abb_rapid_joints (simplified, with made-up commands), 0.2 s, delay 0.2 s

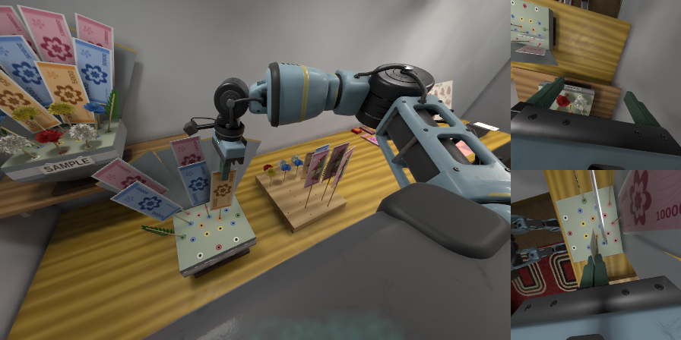R joints 114 35 -100 102 -71 76 -26, 437 -109 326, 0 22 -98, 100 0 0, 0. L joints 137 34 -107 53 -68 115 -162, 500 358 572, 0 1 -100, 1 100 1, 110. Torso joints 518. Base. Head -26 41. Camera 86 -37 651, 68 -33 -66, -43 -90 0
T_ROB_R: MoveAbsJ [113.8,35.3,-99.9,101.9,-71.3,75.8,-25.8], v10, fine, tool0;
T_ROB_R: g_MoveTo 0.4;
T_ROB_L: MoveAbsJ [137.3,34.5,-107.0,52.6,-67.9,115.1,-162.4], v10, fine, tool0;
T_ROB_L: g_MoveTo 110.0;
Set_torso [518.1];
Set_base [0.0,0.0,0.0];
Set_head [-25.7,41.3];

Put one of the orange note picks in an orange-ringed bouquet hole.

T_ROB_R: MoveAbsJ [111.9,34.9,-100.8,102.3,-73.4,73.8,-25.1], v50, fine, tool0;
T_ROB_R: g_MoveTo 0.0;
